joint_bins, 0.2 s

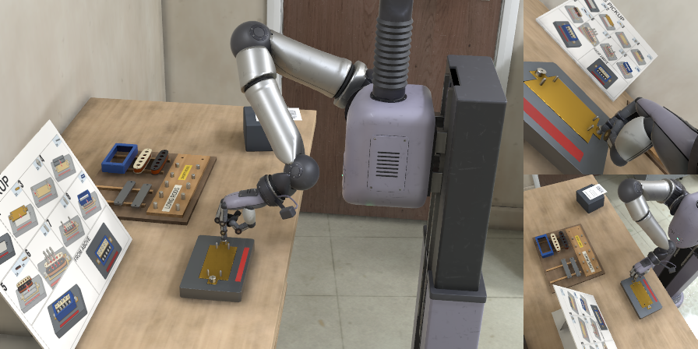R joints 117 1 57 138 46 88 -31, 347 70 893, 29 9 -95, 96 -3 29, 0, tips 17 37 68, 14 44 106, 5 37 62, -9 34 55. Torso joints 737. Base. Camera 120 1548 1809, 9 -88 -46, -99 -11 1

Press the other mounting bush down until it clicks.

128 127 128 128 128 129 129 0 128 128 128 128 127 128 128 128 128 128 128 128 128 128 128 128
